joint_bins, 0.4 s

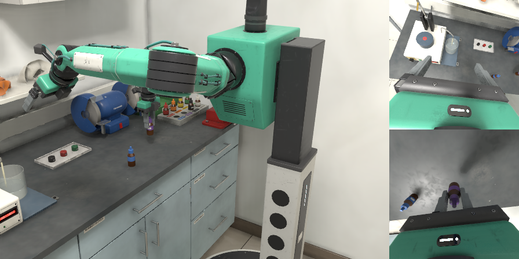R joints 59 23 -73 93 62 -94 64, 573 -63 114, 0 0 -100, 0 -100 0, 31. L joints 50 116 -49 123 93 -40 19, 473 555 427, 71 -1 -71, -1 -100 1, 110. Torso joints 735. Base. Camera -520 1298 832, 49 -78 -39, -85 -53 1

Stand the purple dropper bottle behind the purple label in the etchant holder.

139 142 139 141 142 114 124 53 128 128 128 128 128 128 128 255 128 128 128 128
